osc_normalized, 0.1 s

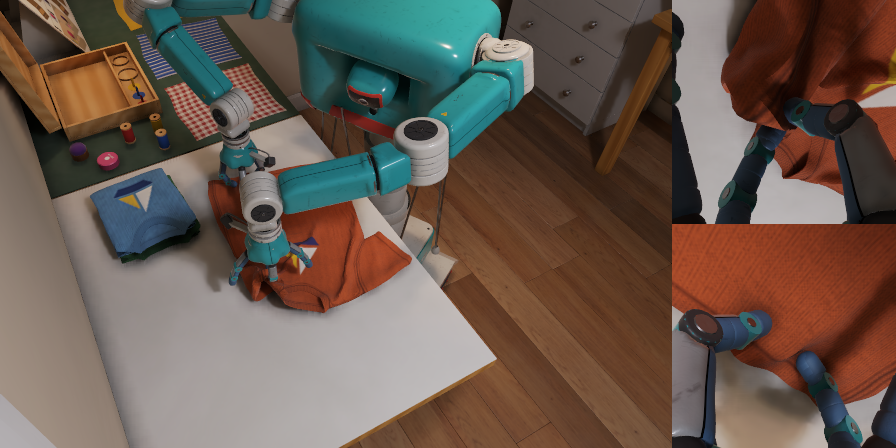R 375 -190 14, 0 -1 -100, 71 -70 1, 27, tips 0 -19 123, 96 0 108, 0 21 123, -92 0 112. L 582 46 65, 0 0 -100, -67 -74 0, 2, tips 0 8 123, 75 0 122, 0 -7 123, -76 0 122. Base. Camera 1077 497 982, -55 -34 -76, -53 85 0

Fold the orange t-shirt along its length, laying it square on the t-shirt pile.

[0.000, 0.000, 0.000, 0.000, 0.000, 0.000, 0.69, 0.000, 0.000, 0.000, 0.000, 0.000, 0.000, 0.000, 0.000, 0.000, 0.000, 0.000, 0.000, 0.000, 0.000, 0.000, 0.000, 0.000, 0.000, 1.00, 0.000, 0.000, 0.000, 0.000, 0.000, 0.000, 0.000, 0.000, 0.000, 0.000, 0.000, 0.000, 0.000, 0.000, 0.000]
